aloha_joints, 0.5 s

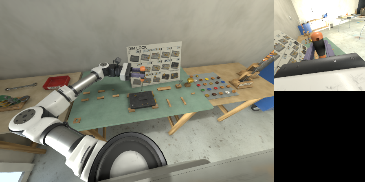R joints -65 89 93 107 3 63 92, 657 -118 207, -26 -96 -5, -96 27 0, 33. Torso joints 611. Base. Head -10 50. Camera 246 -13 549, 63 -11 -77, -17 -99 0
[-1.131, 1.558, 1.621, 1.862, 0.057, 1.106, 1.599, 0.30, 0.611, 0.000, 0.000, 0.000, -0.173, 0.871]

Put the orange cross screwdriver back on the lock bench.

[-1.225, 1.571, 1.593, 1.938, 0.050, 1.125, 1.574, 0.00, 0.612, 0.000, 0.000, 0.000, -0.174, 0.871]
